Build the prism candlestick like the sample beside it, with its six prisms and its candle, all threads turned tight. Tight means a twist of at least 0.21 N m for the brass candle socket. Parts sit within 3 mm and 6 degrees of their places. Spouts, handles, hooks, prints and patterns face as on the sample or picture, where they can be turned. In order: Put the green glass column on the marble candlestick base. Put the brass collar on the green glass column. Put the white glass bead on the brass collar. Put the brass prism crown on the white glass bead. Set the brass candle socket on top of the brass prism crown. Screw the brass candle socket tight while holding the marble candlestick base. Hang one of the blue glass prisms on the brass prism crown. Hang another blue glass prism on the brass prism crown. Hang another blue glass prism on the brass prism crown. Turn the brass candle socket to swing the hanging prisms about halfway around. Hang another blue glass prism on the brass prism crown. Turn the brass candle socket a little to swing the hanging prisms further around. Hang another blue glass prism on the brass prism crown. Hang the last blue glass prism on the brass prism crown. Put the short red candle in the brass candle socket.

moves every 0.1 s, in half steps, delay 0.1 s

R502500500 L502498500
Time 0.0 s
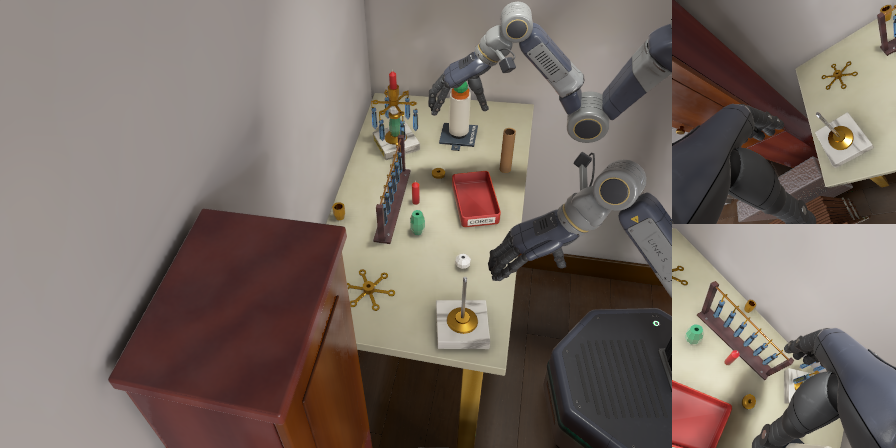C547 R548738557500600500400500505096t515488623i521606624m504606625r487607622l472604602e622745548 L563734434500600500600500495096t515512623i521394624m504394625r487393622l472396602e625727378

B504501502
B514505507
B527510513
B537514518
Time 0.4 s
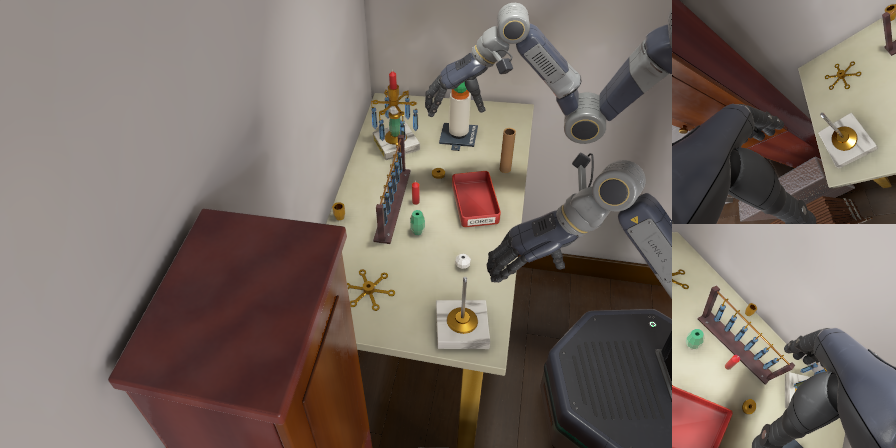C547 R545738555500600500400500504096t515488623i521606624m504606625r487607622l472604602e619745547 L561733432500600500600500496096t515512623i521394624m504394625r487393622l472396602e623727377

R490502494 B542516520
B543516521
B538514519
B529510514
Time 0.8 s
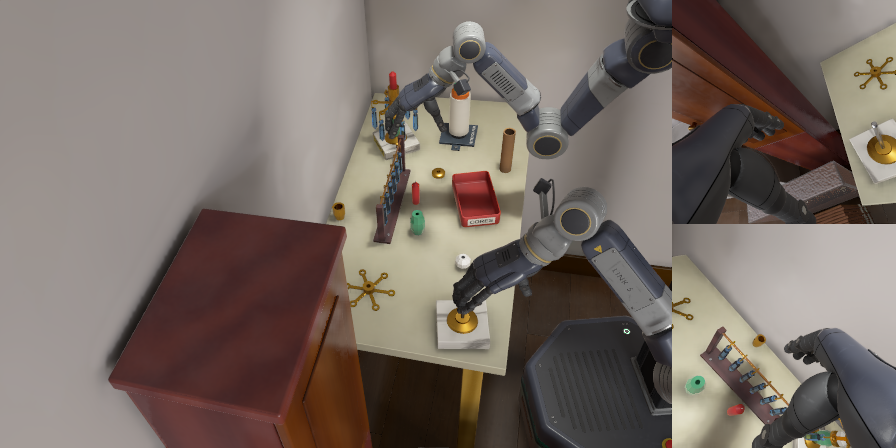C547 R522738541501600500400501498096t515488623i521606624m504606625r487607622l472604602e597745537 L545734419501600500600499502096t515512623i521394624m504394625r487393622l472396602e611727368

L514494505 B517506508
hold
hold
hold
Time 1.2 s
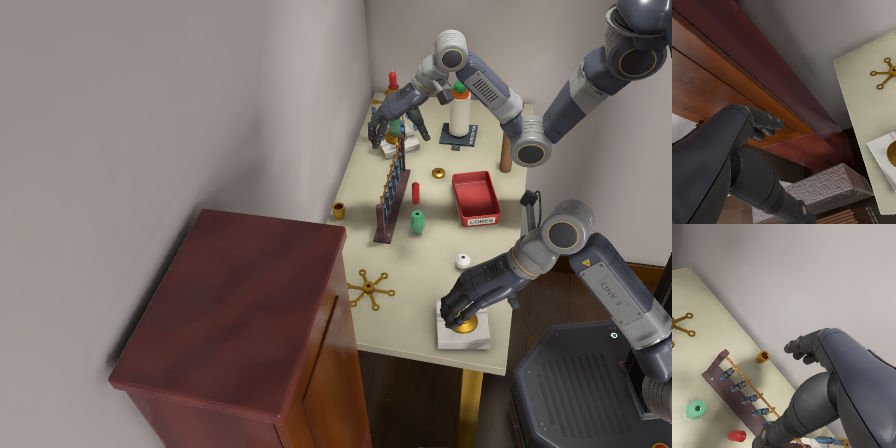C547 R512738534500600500400500495096t515488623i521606624m504606625r487607622l472604602e587745532 L539734412500600500600500505096t515512623i521394624m504394625r487393622l472396602e606727363

hold
hold
hold
hold
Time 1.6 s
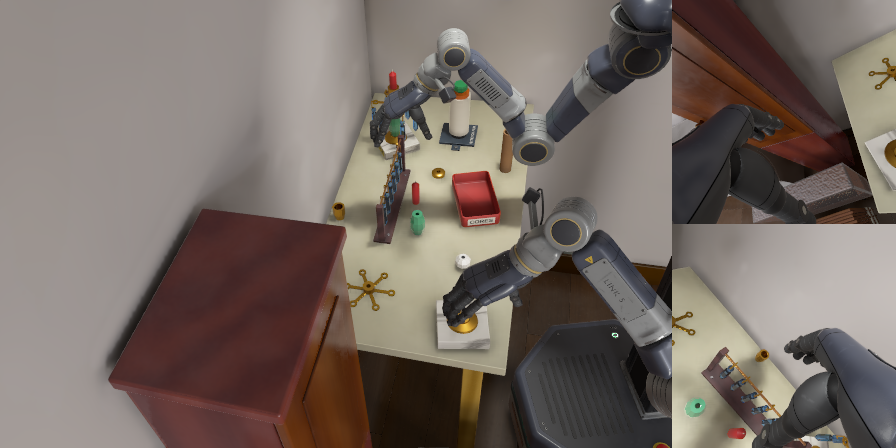C547 R513738534500600500400500495096t515488623i521606624m504606625r487607622l472604602e587745532 L539734413500600500600500505096t515512623i521394624m504394625r487393622l472396602e606727364

hold
hold
hold
R500502500 L500502500
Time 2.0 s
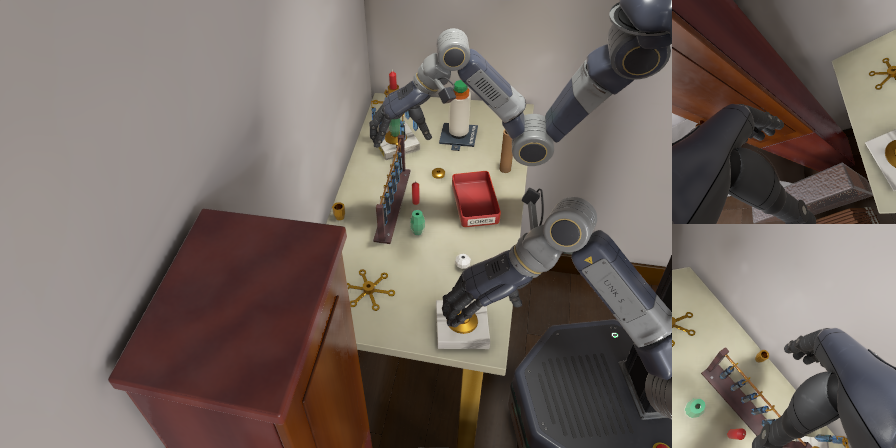C547 R513738534500600500400500495096t515488623i521606624m504606625r487607622l472604602e587745532 L539734413500600500600500505096t515512623i521394624m504394625r487393622l472396602e606727363

R500514500e498514500 L500514500e498514500
R502530500e498532500 L502530500e498532500
R504542500e500542500 L504542500e500544502
R502546500e504544498 L502546502e504546502
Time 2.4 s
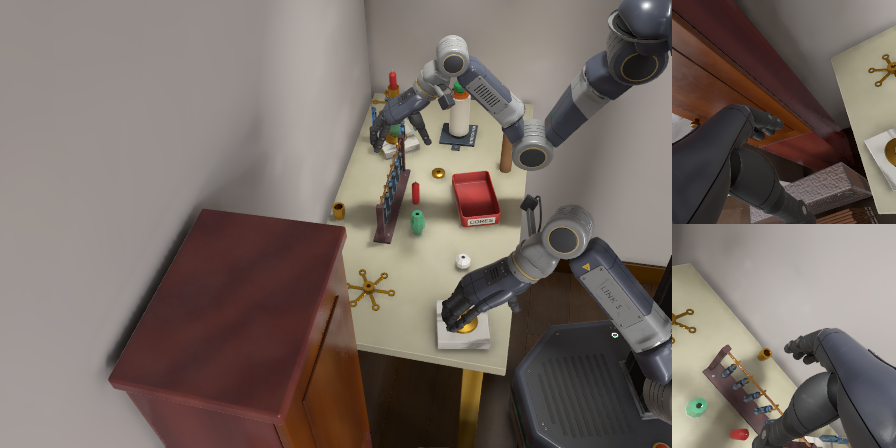C547 R513743534500600500400500495096t515488623i521606624m504606625r487607622l472604602e587749532 L539739413500600500600500505096t515512623i521394624m504394625r487393622l472396602e606730364

R502546500e504542498 L502546502e504544502
R502538500e498538500 L502538500e498538500
R502522502e490530503 L502522500e490526497
hold
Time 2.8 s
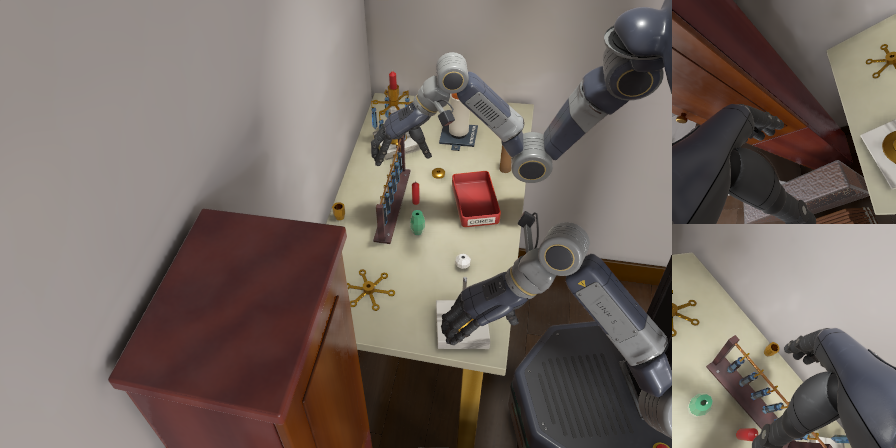C547 R513752534500600500400500495096t515488623i521606624m504606625r487607622l472604602e588759532 L539748413500600500600500505096t515512623i521394624m504394625r487393622l472396602e607740364

hold
hold
L504500500
hold
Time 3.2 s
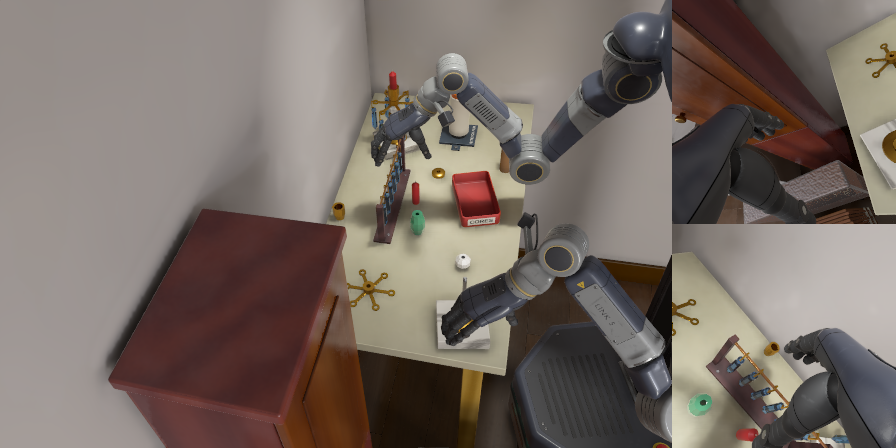C547 R513753534500600500400500495096t515488623i521606624m504606625r487607622l472604602e587760532 L539748413500600500600500505096t515512623i521394624m504394625r487393622l472396602e606741363

hold
Li501500500r500507501l500501500
Li502500500m501500500r500533498l502518507
Lm502500500r502561474l505549500
Li502500500r502554453l507562474
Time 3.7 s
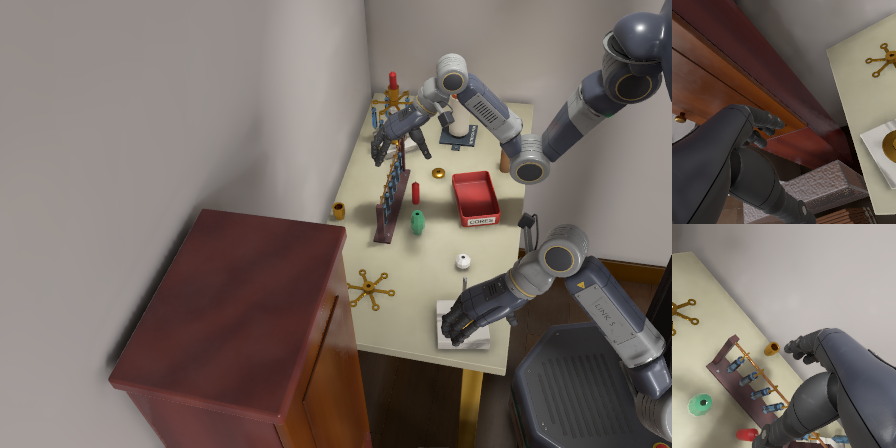C547 R513753534500600500400500495096t515488623i521606624m504606625r487607622l472604602e587760532 L539749413500600500600500505096t515512623i523395624m505394625r487417622l473408607e606741363

R502498500 Lr504529453l505542454
Lr502506474
Lr500501491l501500481
Lr500500495l501499493
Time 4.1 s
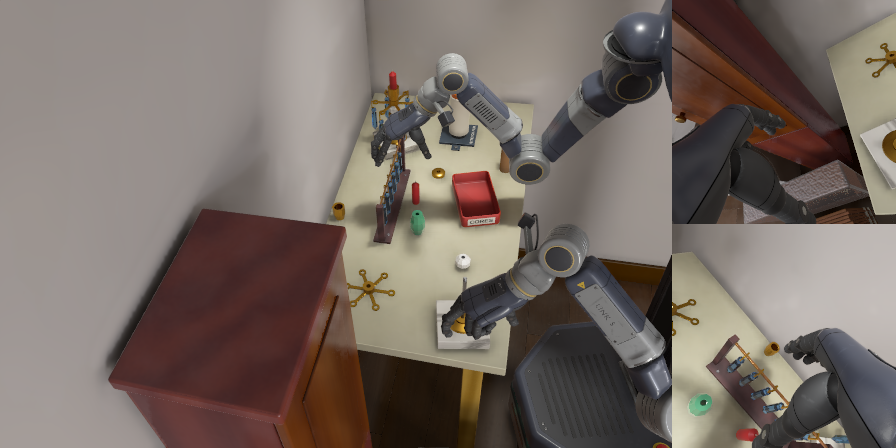C547 R513753534500600500400500495096t515488623i521606624m504606625r487607622l472604602e587760532 L539749413500600500600500505096t515512623i524395624m506394625r490460571l478461565e606741363

L501502512t500493501i500510501m500508500r500499496
L496510538504498500500t500488501i500515501m500512500
L490518565508498501500t500488501i500513500m500512500
L486524585508498501500t500488500i500511500m500512500
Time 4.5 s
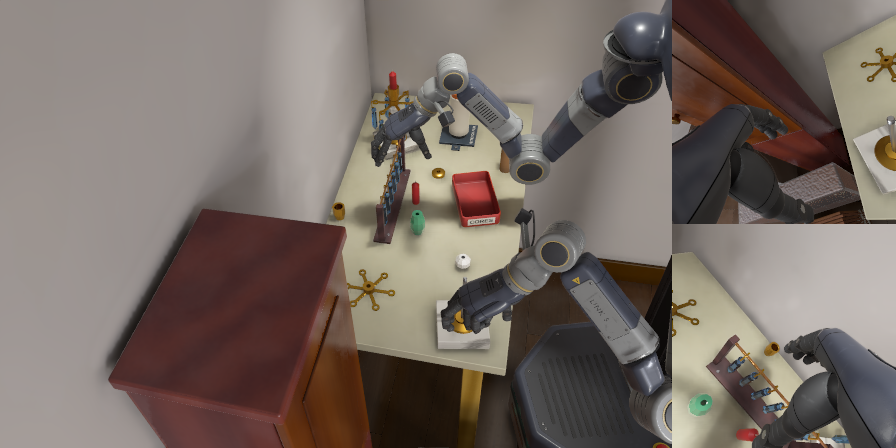C547 R513752534500600500400500495096t515488623i521606624m504606625r487607622l472604602e587760532 L539750416500600501600500505088t515505624i524405626m506401625r490460567l479461560e604742365

L487526595510498501500t500487500i500512500m500512500e451508543
L486524599512498501500t500488500i500505500m500512500e455508546
L486524597514496501500t500495500i500505500m500505500e459512550
L487526595514496501500t500496500m500504500e465514553
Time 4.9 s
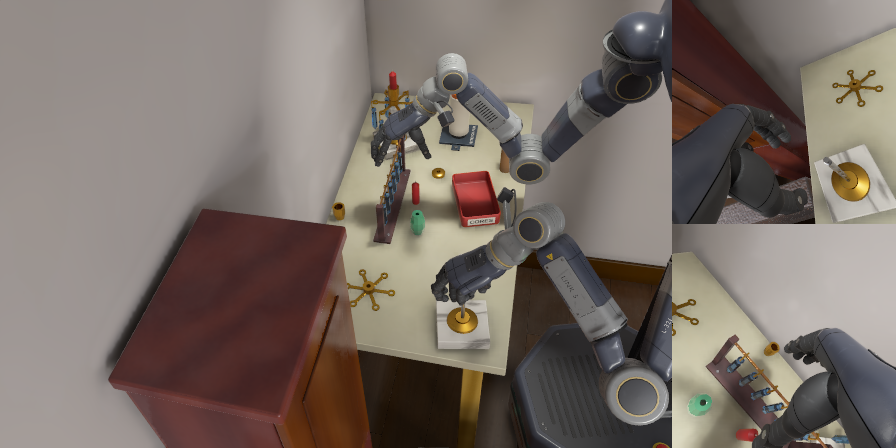C547 R513753534500600500400500495096t515488623i521606624m504606625r487607622l472604602e587760532 L534756440500599510600499507056t515488624i524418625m506418625r490459566l479461560e594744375

L487528595516496504500t500495500i500504500m500503500r500500499e471514553
L487528595516494504500t500499500i500501500m500502500e472514556
L487528595518492502500t500494499i500503499m500504499e476514558
L487530595518488504500t500501500i500499500m501500500e482514559
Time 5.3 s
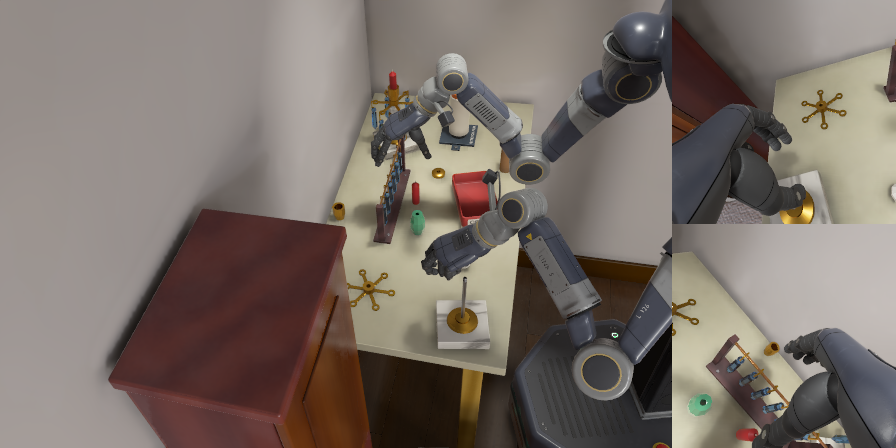C547 R513753534500600500400500495096t515488623i521606624m504606625r487607622l472604602e587760532 L531762459498598520599500511049t515485624i524421625m506421625r490459566l479461560e586747387

L487534591518486504500i500499500e486514559
L489538591518486504500e490514559
L489538591520486506500m500499500e492512558
L489538591520486506500e494512558
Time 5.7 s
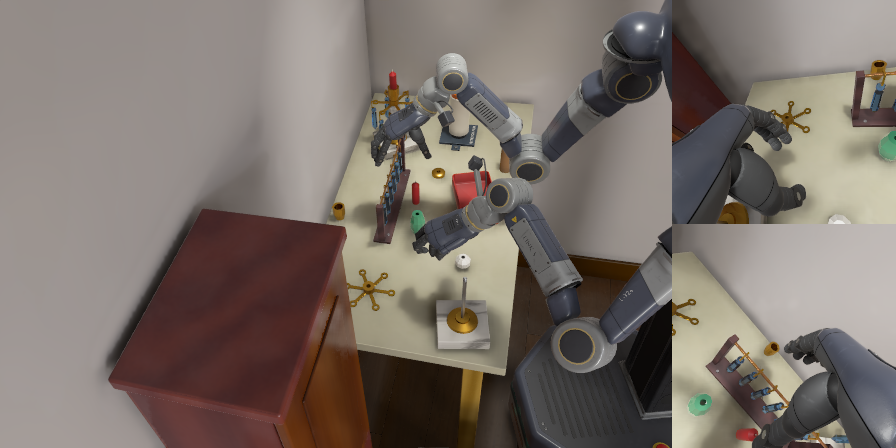C547 R513753534500600500400500495096t515488623i521606624m504606625r487607622l472604602e587760532 L527770483493594534598499522050t515486624i524421625m507421625r490460566l479461560e583750400

L489538589522486506500e498510558
L489538589523486508500e500508556
L490534581521488508500
L491528567519492508500
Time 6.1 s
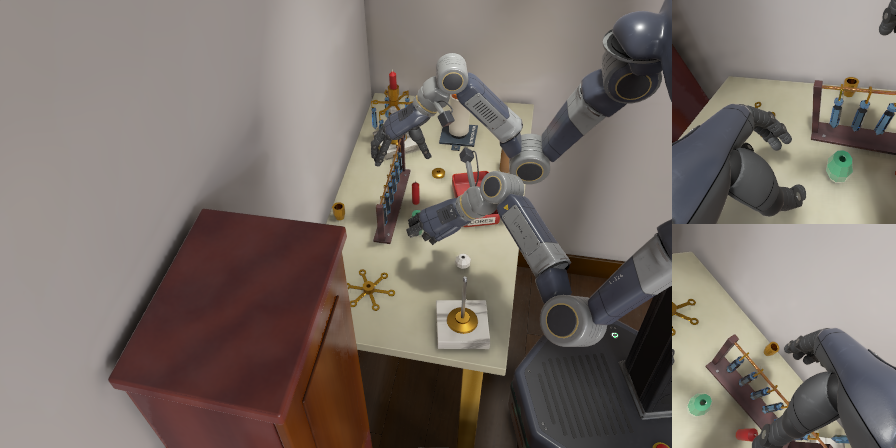C547 R513753534500600500400500495096t515488623i521606624m504606625r487607622l472604602e587760532 L525778502485588546595500531050t515486624i524421625m507420625r490460566l479461560e582752414

L494518544516496506500
L498506518
hold
hold
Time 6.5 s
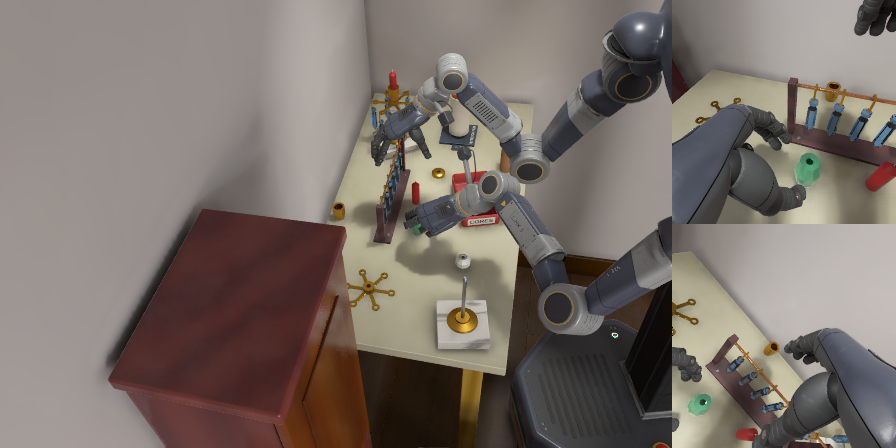C547 R513753534500600500400500495096t515488623i521606624m504606625r487607622l472604602e587760532 L523783513481582554594500534050t515486624i524421625m507420625r490460566l479461560e582753421

hold
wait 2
L502496496
hold
hold
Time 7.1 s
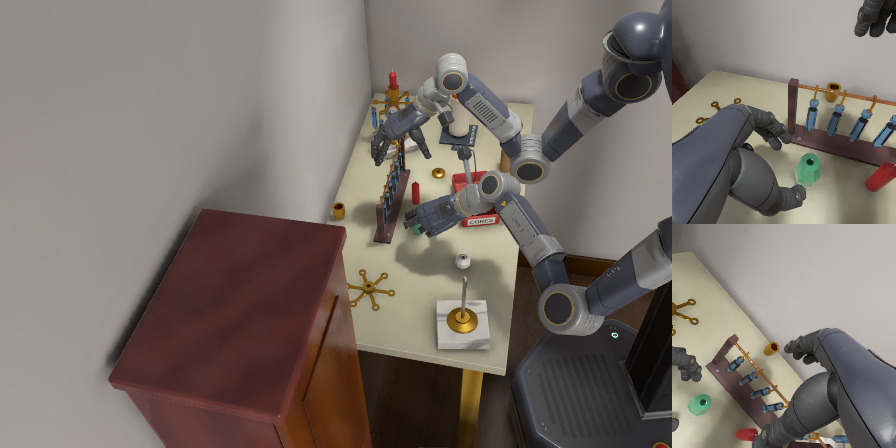C547 R513753534500600500400500495096t515488623i521606624m504606625r487607622l472604602e587760532 L523782513481582554594500534050t515486624i524421625m507420625r490460566l479461560e582753420

hold
L497518510
L492536521
L491540527
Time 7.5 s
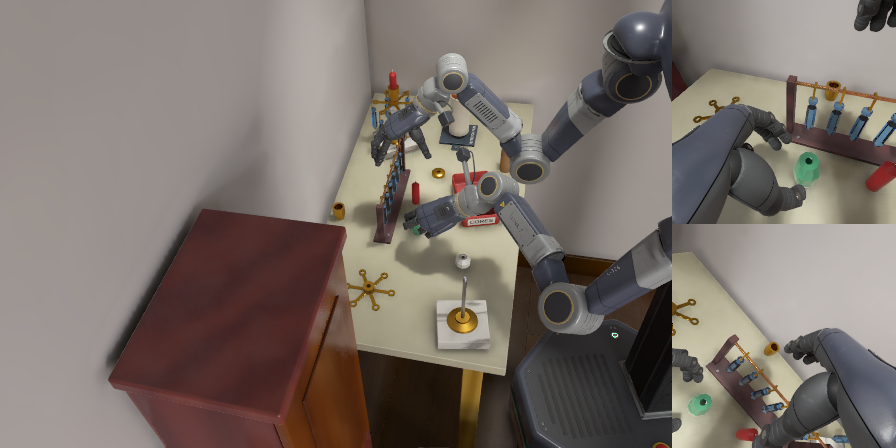C547 R513753534500600500400500495096t515488623i521606624m504606625r487607622l472604602e587760532 L522785514481582554594500534050t515486624i524421625m507420625r490460566l479461560e583753421

L491538525e493492525
L494528518
L497518510
L500508504
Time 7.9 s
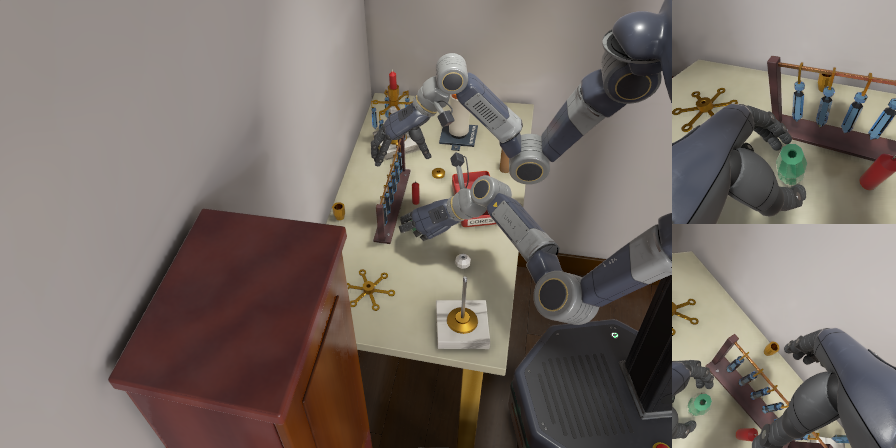C547 R513753534500600500400500495096t515488623i521606624m504606625r487607622l472604602e587760532 L520793520481582554594500534050t515486624i524421625m507420625r490460566l479461560e582752426

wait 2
Lt500496500i500504500m500504500
Lt500495500i500505500m500505500
Lt500495500i500505500m500505500
Lt500496500i500505500m500505500
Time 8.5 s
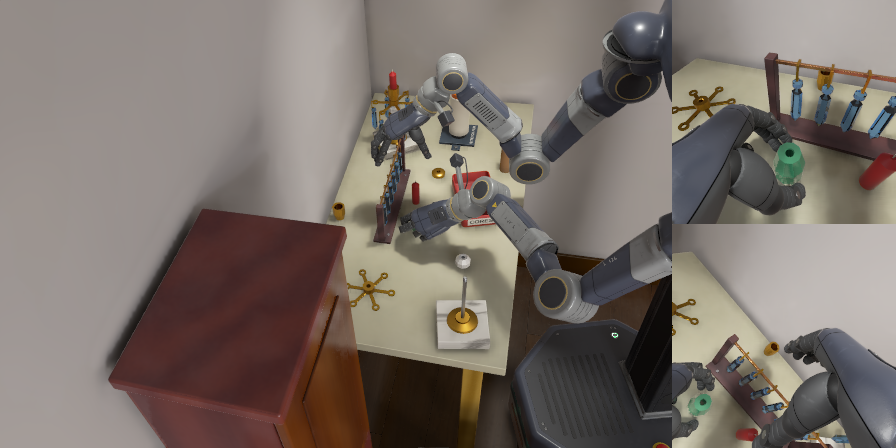C547 R513753534500600500400500495096t515488623i521606624m504606625r487607622l472604602e587760532 L520793520481582554594500534044t515483624i524424625m507424625r490460566l479461560e582752427

Lt500496500i500505500m500505500
Lt500496500i500505500m500505500
Lt500496500i500505500m500505500
Lt500499500i500501500m500501500
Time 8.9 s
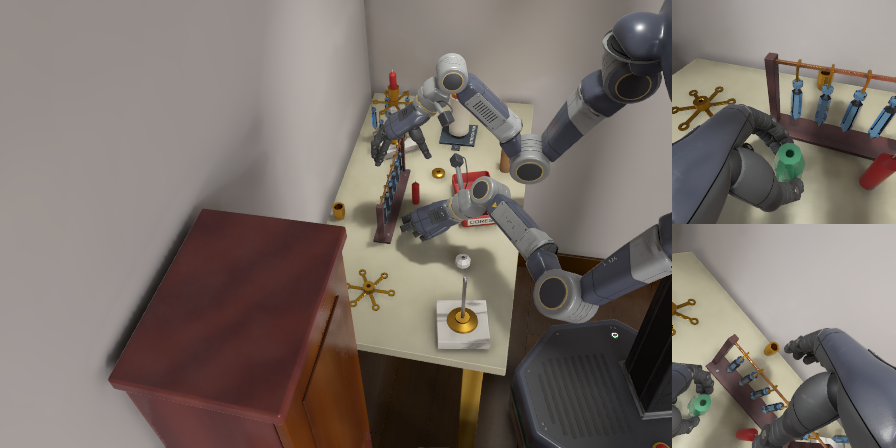C547 R513753534500600500400500495096t515488623i521606624m504606625r487607622l472604602e587760532 L520793520481582554594500534034t515479625i524430625m507429625r490460566l479461560e582752427

Lt500493499i499502500m500502499r500500499l500500499
Lt501488497i499504499m500504498r500500497l500500497
Lt501487497i499506498m499506498
Lt501486497i499508498m499508498r500500497l501500497
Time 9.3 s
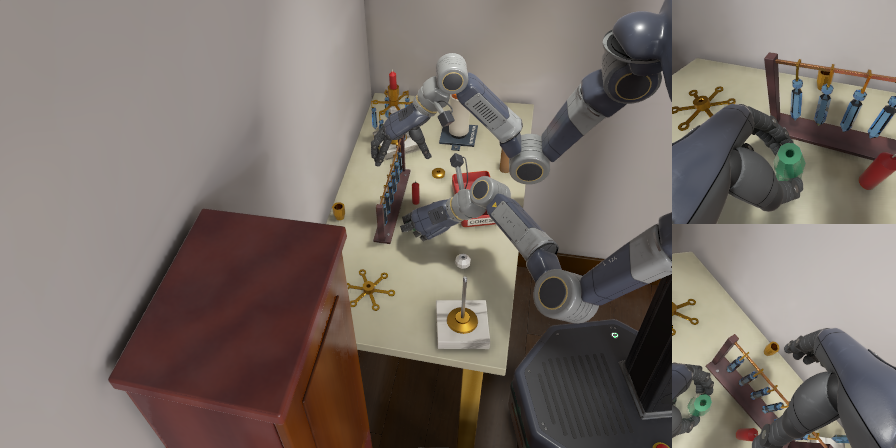C547 R513753534500600500400500495096t515488623i521606624m504606625r487607622l472604602e587760532 L520793520481582554594500534032t515477624i524430626m507430625r490460565l479461558e582752427

Lr499500497
Lm500507498l500500498
Lr500500497l500500498
L502496496
L505478488r500499497l500499498
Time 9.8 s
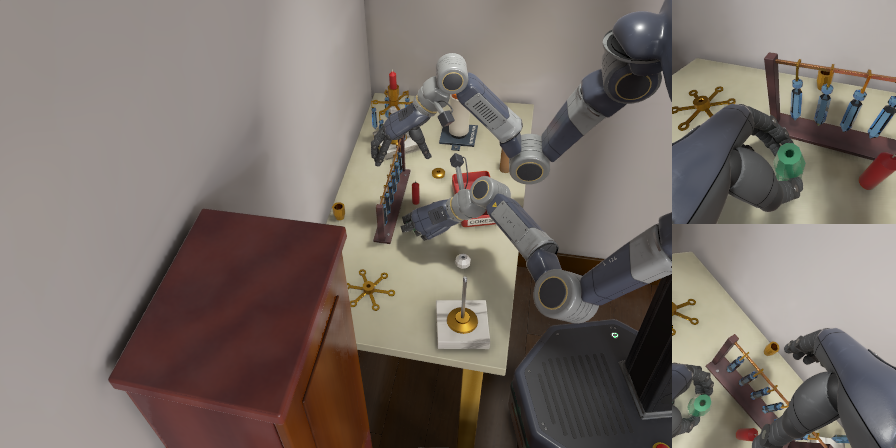C547 R513753534500600500400500495096t515488623i521606624m504606625r487607622l472604602e587760532 L520793520481582554594500534031t515477624i523431625m506431625r490460560l479460555e582752427

L508456477
L512442455500508500500
L517436433500516500500r500499498l500499498e505508426
L518434419500518500500e510506417
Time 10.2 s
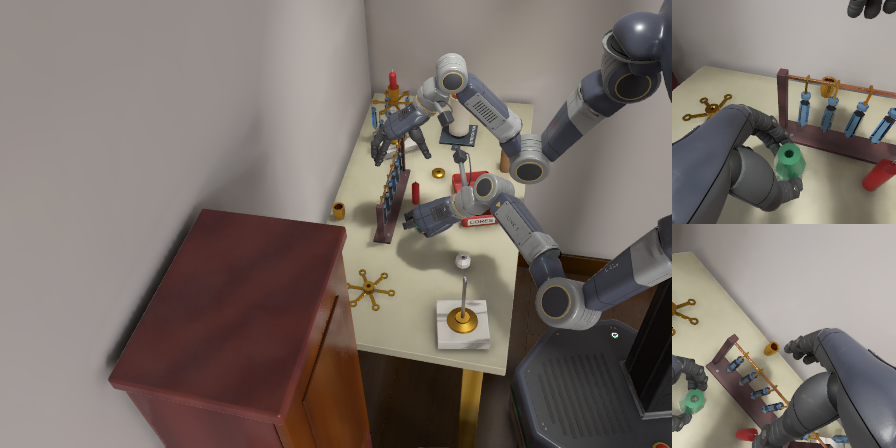C547 R513753534500600500400500495096t515488623i521606624m504606625r487607622l472604602e587760532 L521787516481582554594500533031t515477624i523431625m506431625r490459558l478460553e582753421

L518438415500520500500e520506418
L518440415498522500500r499498499e524504420
L520440416498524500500e524498422
L520440416500524500500e524492422
